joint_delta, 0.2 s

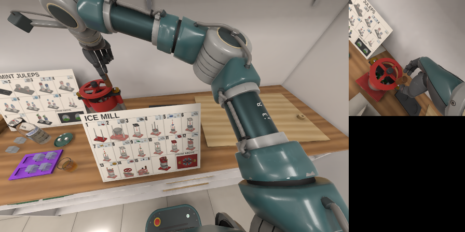R joints 108 1 -80 74 74 -84 57, 573 189 335, -1 1 -100, 96 29 -1, 36, tips 15 21 124, 24 72 126, 6 73 125, -10 40 65, -22 40 58. Torso joints 637. Base. Head -9 49. Camera 132 -12 556, 65 -10 -75, -15 -99 0

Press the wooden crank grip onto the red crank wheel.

R521527524525519470494500t500500500i500500500m500500500r500500500l501500501 B500500500
